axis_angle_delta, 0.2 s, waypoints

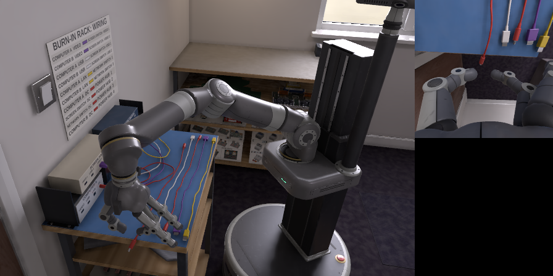R 740 195 61, 0 0 -100, -84 54 0, 28, tips 0 -26 163, 30 124 157, 0 25 165, -30 124 157. Base. Camera 811 856 756, -34 -78 -52, -92 38 3

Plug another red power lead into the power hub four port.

position: 0.0 0.0 0.0; gripper: 12.7; thumb: 0.0 -5.6 1.6; index: 0.0 0.0 0.0; middle: 0.0 5.7 1.5; ring: 0.0 0.0 0.0
base: 0.0 0.0 0.0
